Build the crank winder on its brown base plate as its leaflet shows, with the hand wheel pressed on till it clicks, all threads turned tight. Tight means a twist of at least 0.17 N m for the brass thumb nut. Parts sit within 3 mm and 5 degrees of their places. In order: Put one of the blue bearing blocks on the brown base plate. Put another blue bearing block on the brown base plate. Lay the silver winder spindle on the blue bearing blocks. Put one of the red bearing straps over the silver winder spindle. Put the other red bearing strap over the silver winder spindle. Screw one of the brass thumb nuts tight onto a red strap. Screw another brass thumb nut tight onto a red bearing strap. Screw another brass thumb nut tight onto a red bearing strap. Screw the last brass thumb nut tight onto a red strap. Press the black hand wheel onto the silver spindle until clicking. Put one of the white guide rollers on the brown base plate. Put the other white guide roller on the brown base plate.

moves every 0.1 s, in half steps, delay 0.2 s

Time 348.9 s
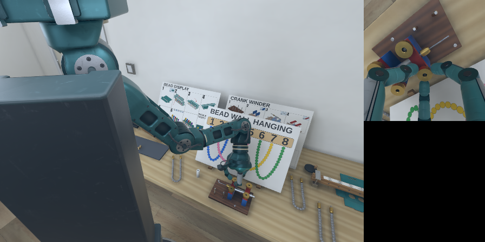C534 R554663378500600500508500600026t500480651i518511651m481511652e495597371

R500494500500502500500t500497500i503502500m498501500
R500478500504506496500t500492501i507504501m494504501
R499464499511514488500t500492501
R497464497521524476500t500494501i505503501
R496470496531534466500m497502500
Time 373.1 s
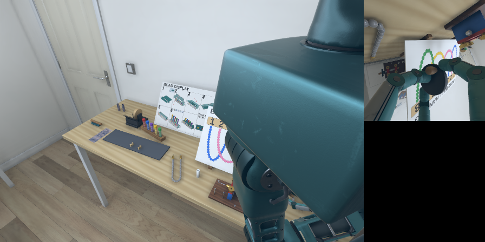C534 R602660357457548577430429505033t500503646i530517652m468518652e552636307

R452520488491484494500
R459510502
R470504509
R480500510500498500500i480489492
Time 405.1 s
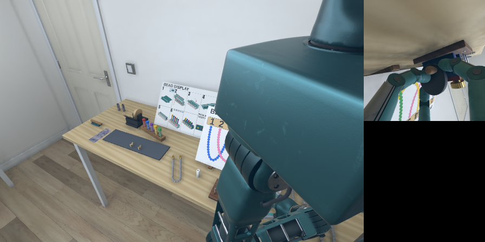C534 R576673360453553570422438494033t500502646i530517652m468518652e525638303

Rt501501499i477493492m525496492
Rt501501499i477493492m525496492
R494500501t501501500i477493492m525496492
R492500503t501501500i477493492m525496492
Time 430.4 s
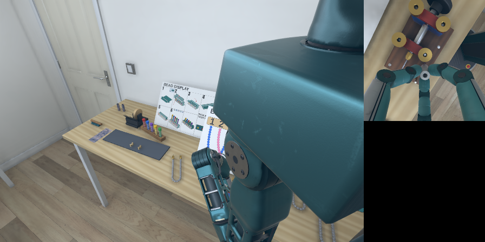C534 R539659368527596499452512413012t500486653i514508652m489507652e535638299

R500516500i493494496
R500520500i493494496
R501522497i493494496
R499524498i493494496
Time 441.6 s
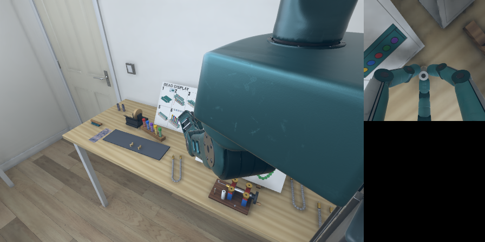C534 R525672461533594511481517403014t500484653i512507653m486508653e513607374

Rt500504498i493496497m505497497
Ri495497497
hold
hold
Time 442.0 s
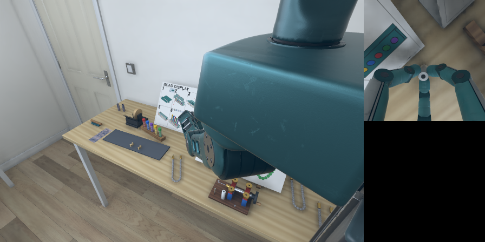C534 R525672461533594511481517403012t500484652i511507652m487507652e513607374

R499472504t500504498m505497497
R496444509502502500500
R491422521504502501500
R487410530507504504500i495497497
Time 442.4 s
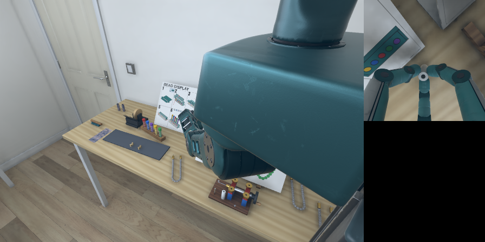C534 R525671462533594510481517403013t500484652i511507652m487507652e513607374

R483398539512506505500t500504498i494496497
R481394540512508505500m506497497
R479390538512508505500
R480388534512508507500t500505498
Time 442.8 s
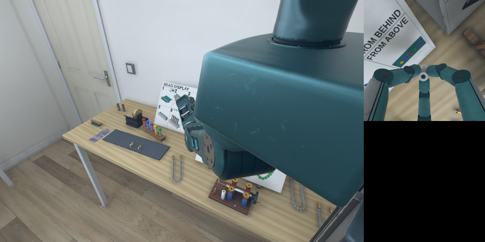C534 R523652468531594515478522405012t500484652i511506652m487507652e512603377

R478386528512508507500
R478384520512508507500i494496497m506496497
R477384508510508508500i494496497
R478388493509512510500i494496497m507496496
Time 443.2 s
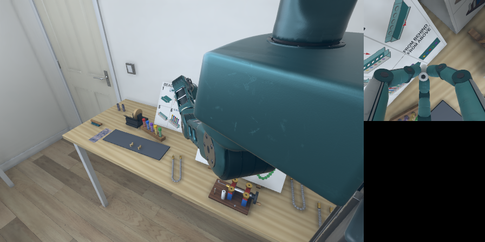C534 R518626476527594522471530409012t500485652i511506652m487507652e509594383

R476410461504518509500i493496497
R473438426500522508500
R478486405494524508500
R486528398491522506500
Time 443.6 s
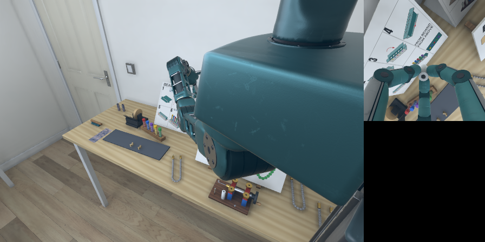C534 R513606473523594526461533414012t500485652i511506652m487507652e506587385

R499562405488518501500
R507582416484514496500
R517592421482512494500
R520592425483510492500
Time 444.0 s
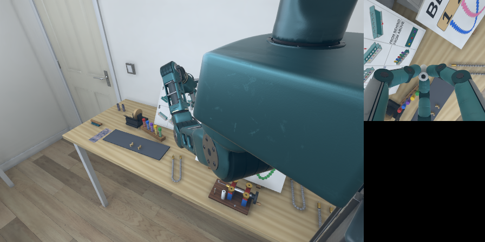C534 R510611451523596517447527420012t500485652i511506652m487507652e503599378

R520584427483508492500
R521576429485508491500
R521564435488506493500
R518554442490506494500
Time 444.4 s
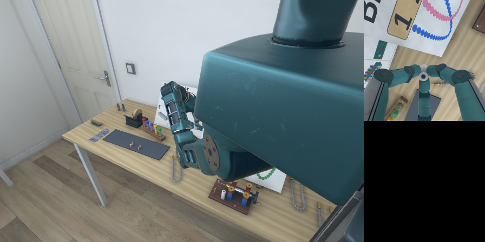C534 R514629435529596505443521421012t500485652i511506652m487507652e504612367

R514542451490504494500
R512534460493504496500
R511526468493504496500
R508518475
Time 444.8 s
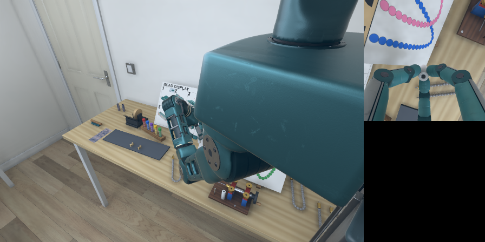C534 R518640423533594497441518422012t500485652i511506652m487507652e507621358

R505510486
hold
R500500500
hold
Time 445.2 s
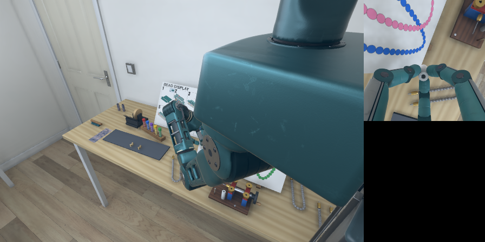C534 R519643419534594494440517422012t500485652i511506652m487507652e508624354

B499500500
B490500500
Ri494495496m506496497 B476500500
B461500498
B454500497
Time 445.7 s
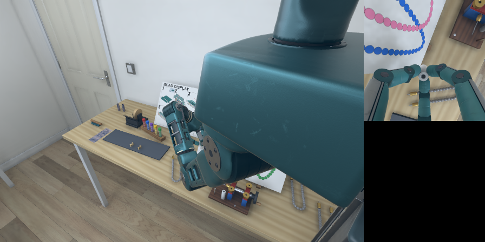C534 R520644418534594494440517422012t500485652i511506652m487507652e508624353

B455500497
B465500498
B482500498
Ri494495497m506495497
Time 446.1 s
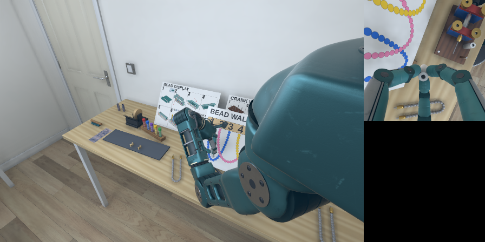C534 R532642402534594495440517422012t500485652i511506652m487507652e519624339

Ri494495497m506495497
Ri494495497
Ri494495496m506495496
Ri494495496m506495496
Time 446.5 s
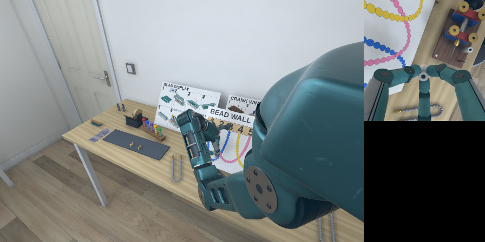C534 R534643401534594494439517422012t500485652i511506652m487507652e522624335

Ri494495496m506495496
Ri494495497m506495497
Ri494495497m506495497
Ri494495497m506495497
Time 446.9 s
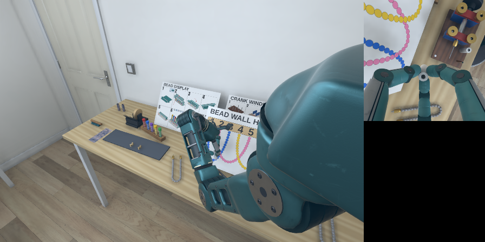C534 R534643400534594494439517422012t500485652i511506652m487507652e522624335

Ri494495496m506495496
R501500489i494495496m506495496
R498508469501496504500i494495496m506495496
R497518447500492506500i494495497m506495497
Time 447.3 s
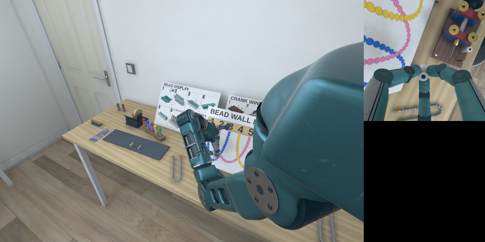C534 R533643401534594494440517422012t500485652i511506652m487507652e522624335

R496526429501488510500i494495497m506495497
R496528419501486512500i494495497m506495497
R497530416501486512500i494495497m506495497
R497528424501488510500i494495496m506495496
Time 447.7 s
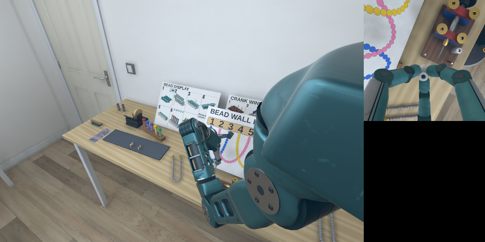C534 R533646391530595497443515419012t500485652i511506652m487507652e524629326

R496528437500490508500i494495496m506495496
R496526453500492506500i494495496m506495496
R497528474i494495497m506495497
R499524490499498502500i494495497m506495497
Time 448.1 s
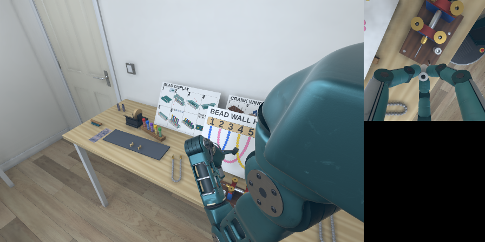C534 R531652375523597500450512414012t500485652i511506652m487507652e530635309

R500514498i494495497m506495497
R500504500i494494497m506495497
Ri494494496m506495496
Ri494494496m506495496
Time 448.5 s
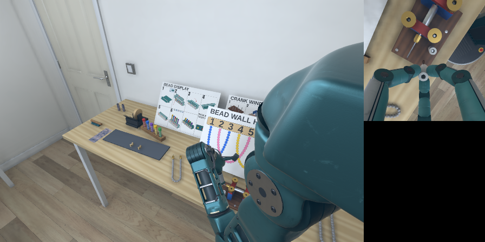C534 R531657372521598500451511413012t500485652i511506652m487507652e532637304

R500500500i494494496m506495496
R502504501501500498500i495495497m506495497
R502506501i495495497m506495497
R500506500501500498500i495495497m506495497
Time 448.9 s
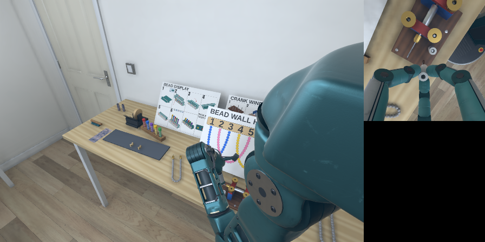C534 R531657372521598500451511413012t500485652i511506652m487507652e532637304

R500504500i495495496m506495496
R500506500i495494496m506495496
R500506500i494494497m506495497
R500506500i495494497m506495497
